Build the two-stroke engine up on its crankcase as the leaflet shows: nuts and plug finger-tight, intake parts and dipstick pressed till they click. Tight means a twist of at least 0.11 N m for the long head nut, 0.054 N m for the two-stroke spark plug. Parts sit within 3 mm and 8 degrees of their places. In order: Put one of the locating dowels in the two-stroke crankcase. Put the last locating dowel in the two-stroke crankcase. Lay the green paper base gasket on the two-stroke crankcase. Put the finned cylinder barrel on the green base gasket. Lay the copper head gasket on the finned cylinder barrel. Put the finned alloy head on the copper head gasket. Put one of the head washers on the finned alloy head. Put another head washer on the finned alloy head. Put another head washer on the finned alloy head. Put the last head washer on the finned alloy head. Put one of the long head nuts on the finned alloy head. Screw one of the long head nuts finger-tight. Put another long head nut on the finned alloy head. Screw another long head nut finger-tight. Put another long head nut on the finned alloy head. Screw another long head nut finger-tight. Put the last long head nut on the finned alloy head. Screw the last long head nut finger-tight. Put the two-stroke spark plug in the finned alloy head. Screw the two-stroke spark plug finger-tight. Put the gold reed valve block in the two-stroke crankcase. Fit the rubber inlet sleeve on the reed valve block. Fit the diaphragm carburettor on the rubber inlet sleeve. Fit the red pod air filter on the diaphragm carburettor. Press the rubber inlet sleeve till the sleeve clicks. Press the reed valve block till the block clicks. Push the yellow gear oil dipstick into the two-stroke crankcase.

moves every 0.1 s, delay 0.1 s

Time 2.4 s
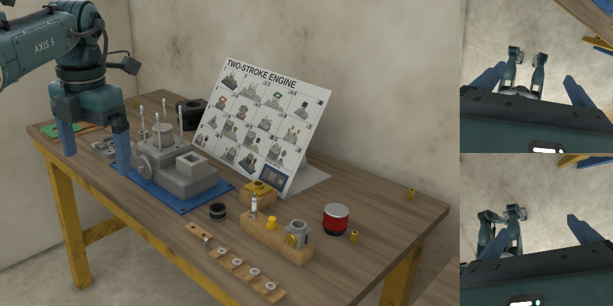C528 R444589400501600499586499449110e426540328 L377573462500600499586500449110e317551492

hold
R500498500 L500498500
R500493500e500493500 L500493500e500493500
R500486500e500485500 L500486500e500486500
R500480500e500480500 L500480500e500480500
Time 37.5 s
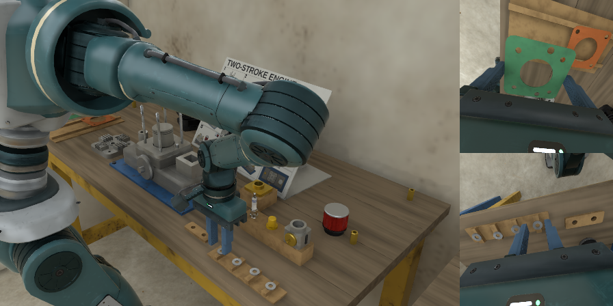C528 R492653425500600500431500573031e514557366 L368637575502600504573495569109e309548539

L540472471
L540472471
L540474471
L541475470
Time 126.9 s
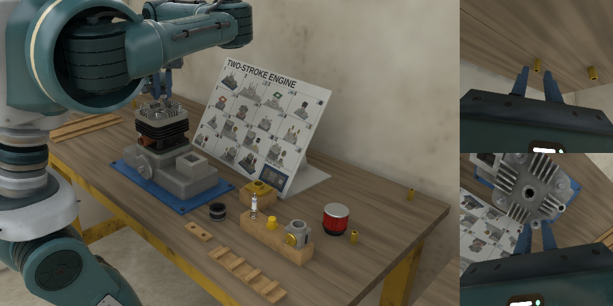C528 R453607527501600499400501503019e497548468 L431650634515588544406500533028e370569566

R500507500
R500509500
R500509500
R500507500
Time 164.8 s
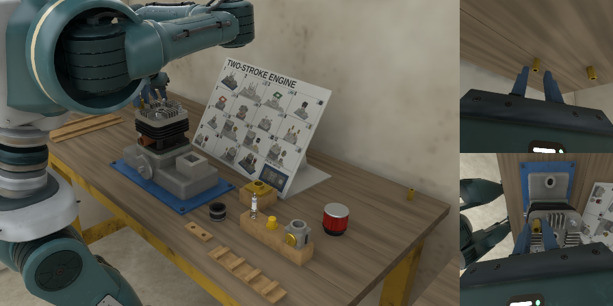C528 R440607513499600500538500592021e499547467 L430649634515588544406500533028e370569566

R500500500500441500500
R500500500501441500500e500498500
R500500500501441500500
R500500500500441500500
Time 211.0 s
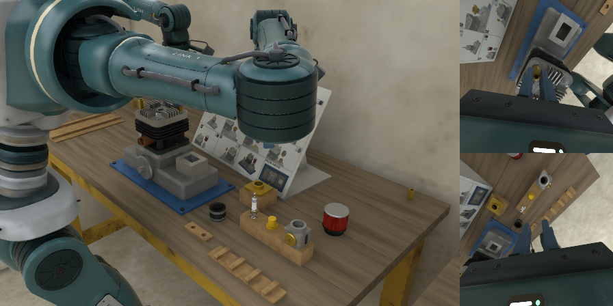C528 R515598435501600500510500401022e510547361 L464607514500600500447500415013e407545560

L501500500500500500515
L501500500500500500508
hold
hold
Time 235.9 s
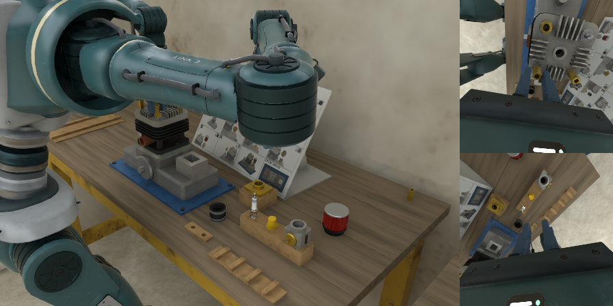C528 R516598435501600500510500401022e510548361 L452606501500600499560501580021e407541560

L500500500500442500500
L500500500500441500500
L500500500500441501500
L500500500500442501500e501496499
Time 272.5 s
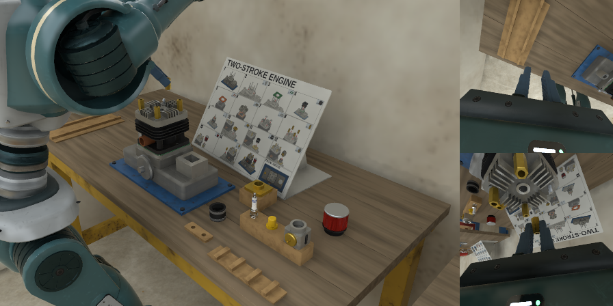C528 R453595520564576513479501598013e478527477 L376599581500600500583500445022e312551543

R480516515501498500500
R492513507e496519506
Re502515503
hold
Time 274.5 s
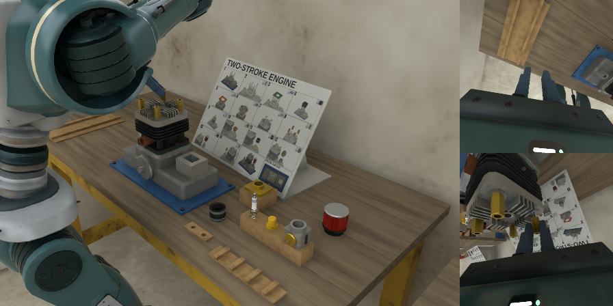C528 R453605526564576514478500598013e476536480 L376599581500600500583500445022e312551543

R500503500
hold
R500500500
hold
R500500500500500500514
R500500500500500500508
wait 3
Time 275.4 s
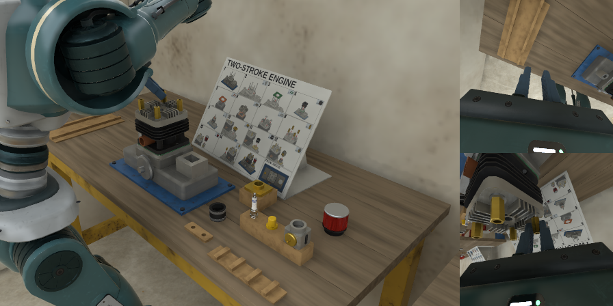C528 R453606526564576514478500598013e476537480 L376599581500600500583500445022e312551543

hold
hold
hold
R500500500500500501500
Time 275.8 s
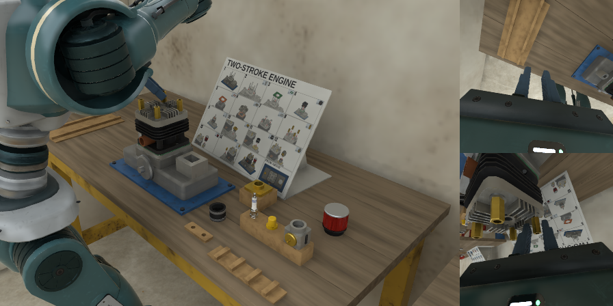C528 R453606526564576514478500598021e476537480 L376599581500600500583500445022e312551543

R500500500498500506500
R500500500497500511500
R501500500496500516500
R500500500496499520500
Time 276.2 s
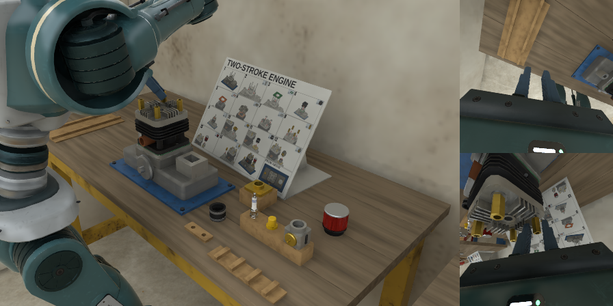C528 R453606526552585511478501598021e482537477 L376599581500600500583500445022e312551543

R500500500496499521500
R500500500496500520500
R500499501495500520500
R500500500495499520500
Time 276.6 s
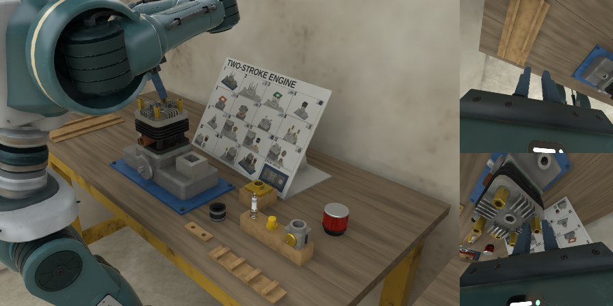C528 R453606526520598504477500597021e493542471 L376599581500600500583500445022e312551543

R500500500495493519500
R500500500495485516500
R500500500496473509500
R500500500499463503500e503502498
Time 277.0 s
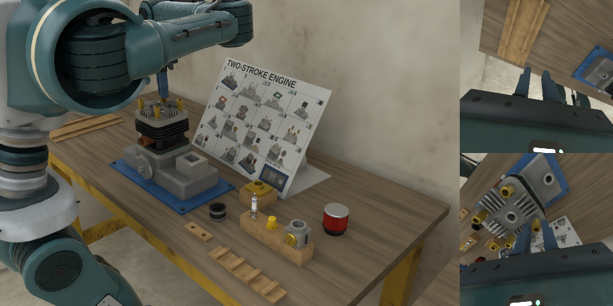C528 R453606526501600500456500590021e499547467 L376599581500600500583500445022e312551543

R500500500500459501500
R500500500500459500500
R500501500500463500500
R500500500501469500500e500497500 Le500500501
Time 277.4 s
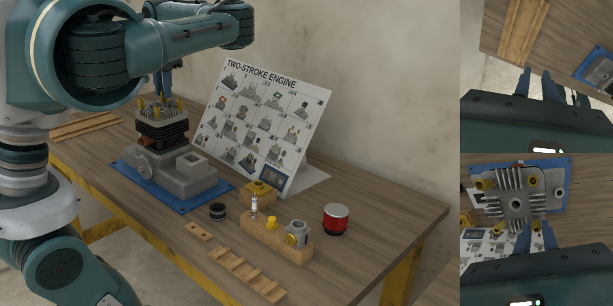C528 R453606526500600500411500545021e499548467 L376599581500600500583500445022e312549543

R500500500500479500500 Le501504500
R500499500500487500479
R500499500500493500500
hold
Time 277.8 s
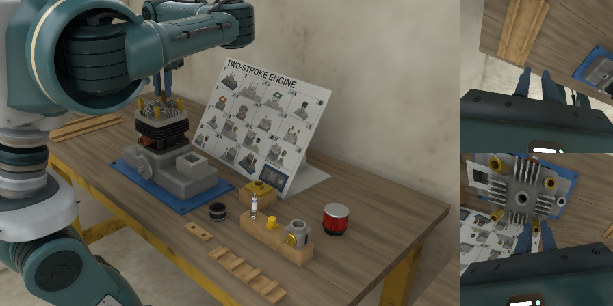C528 R453606526500600500404500529014e499547467 L376599581500600500583500445022e312551543

R500500500
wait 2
R500500500500512500500
R500500500500526500500
R500500500500540500500
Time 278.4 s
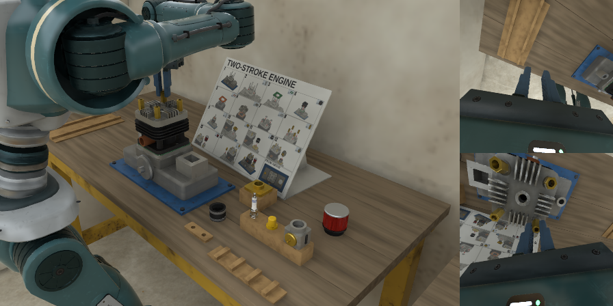C528 R453606526500600500408500540013e499547467 L376599581500600500583500445022e312550543

R500500500500551500500e499497501
R500500500500556500500
R500500500500557500500
R500500500500558500500e499499501
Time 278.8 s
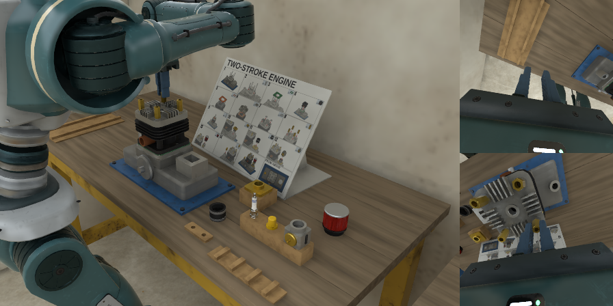C528 R453606526500600500460500592013e499547467 L376599581500600500583500445022e312550543

R500500500500557500500
R500500500500557500500
R500500500499557500500e498497502
R500500500499558500500 Le500501500
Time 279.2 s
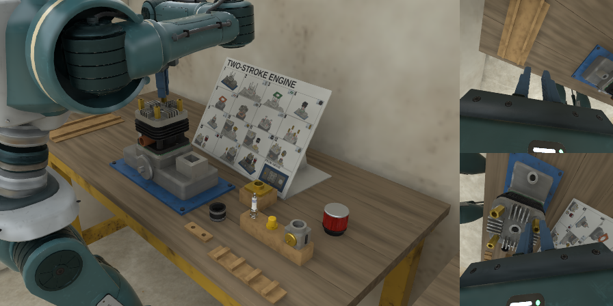C528 R453606526501600500542500591013e499546467 L376599581500600500583500445022e312550543

R500500500500557500500e499497501
R500500500500557500500
R500500500500557500500
R500500500500558500500e499498501
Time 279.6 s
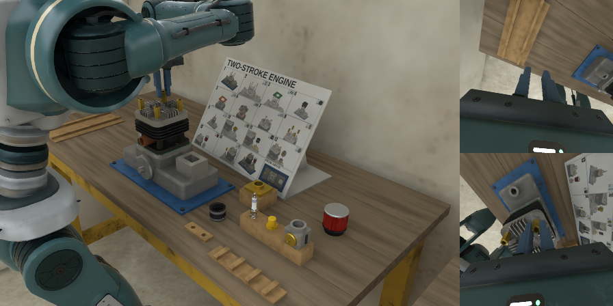C528 R453606526500600500596500528013e499546467 L376599581500600500583500445022e312550543

R500500500500557500500
R500500500500557500500
R500500500500557501500e500497500
R500500500500558500500
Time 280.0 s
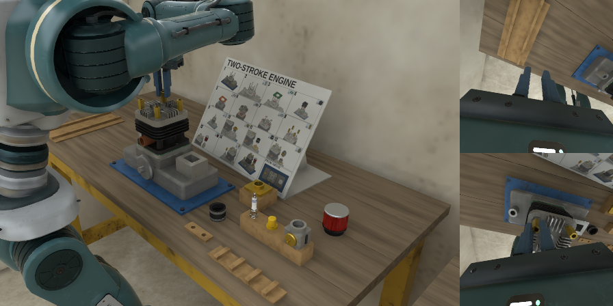C528 R453606526500600500585500447013e499545467 L376599581500600500583500445022e312550543

R500500500500558500500
R500500500500557500500
R500500500500556500500e500497500
R500500500500557500500
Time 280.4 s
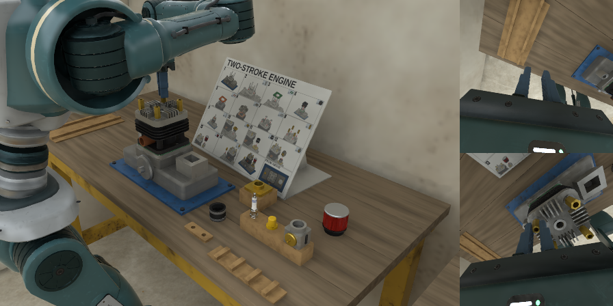C528 R453606526500600500516500401013e499544467 L376599581500600500583500445022e312550543

R500500500500556500500e500494499
R500500500500546500500
R500500500500533500500
R500500500500518500500
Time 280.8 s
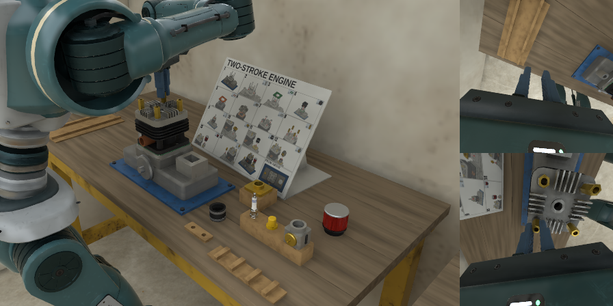C528 R453606526500600500442500418013e498543467 L376599581500600500583499445022e312551543

hold
hold
hold
R500500500500500500515
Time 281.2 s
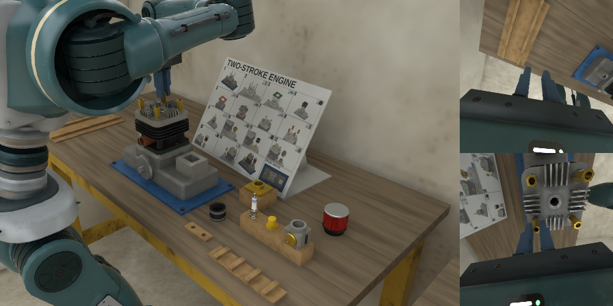C528 R453606526500600500438500422013e498543467 L376599581500600500583500445022e312551543

R500500500500500500508
hold
hold
R500500500500493500500
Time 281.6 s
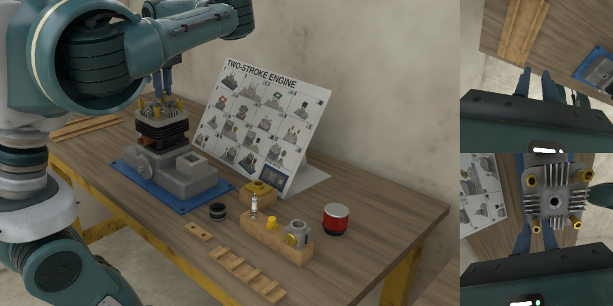C528 R453606526500600500438500422021e498543467 L376599581500600500583500445022e312551543

R500500500500482500500
R500500500500467500500
R500500500500453500500e501500499
R500500500500445500500
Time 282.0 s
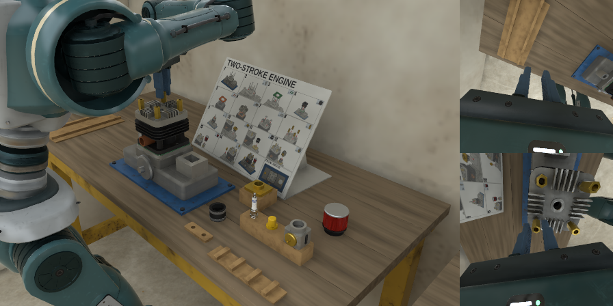C528 R453606526500600500469500405021e499543467 L376599581500600500583500445022e312551543

R500500500500441500500
R500501500500441500500
R501500500500442500500e501501499
R500500500500442500500
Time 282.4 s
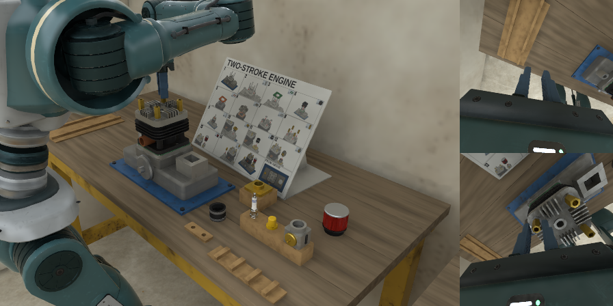C528 R453606526500600500552500415021e499545467 L376599581500600500583500445022e312551543

R500500500500441500500
R500500500500442500500e500501500
R500500500500441500500
R500500500500442500500
